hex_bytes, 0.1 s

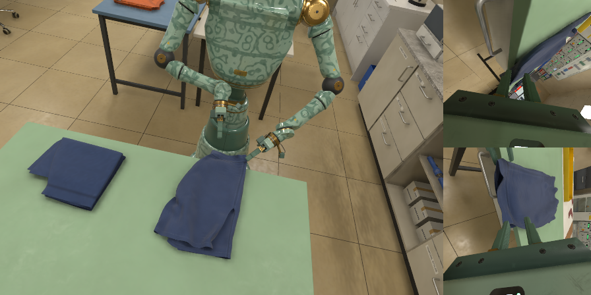R 114 868 858, 5 63 -77, -8 -77 -63, 30. L 252 919 783, -74 49 -46, -11 -76 -63, 25. Base. Camera 1756, 10 74 67, 99 -14 0

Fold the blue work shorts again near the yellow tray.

8017FF7E9800800800B938037FB7A4800800800C52800800800
